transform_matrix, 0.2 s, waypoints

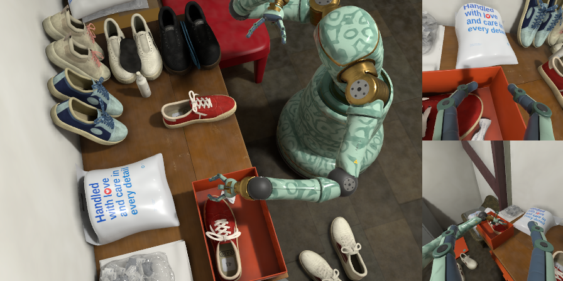R 382 2 431, 54 83 -14, 82 -56 -10, 83, tips 0 -50 96, 0 49 97. L 626 280 141, 75 -39 -54, -33 -92 21, 37, tips 0 24 96, 0 -24 97. Camera 655 619 1250, -6 -41 -91, -97 25 -5
right matrix: 0.163 0.825 0.541 0.382 0.060 -0.556 0.829 0.002 0.985 -0.103 -0.141 0.431; gripper: 0.083; thumb: 0.000 -0.050 0.096; index: 0.000 0.049 0.097
left matrix: 0.579 -0.327 0.747 0.626 -0.024 -0.922 -0.386 0.280 0.815 0.205 -0.542 0.141; gripper: 0.037; thumb: 0.000 0.024 0.096; index: 0.000 -0.024 0.097

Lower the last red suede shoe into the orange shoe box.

left matrix: 0.576 -0.451 0.681 0.627 -0.126 -0.873 -0.472 0.230 0.807 0.186 -0.560 0.141
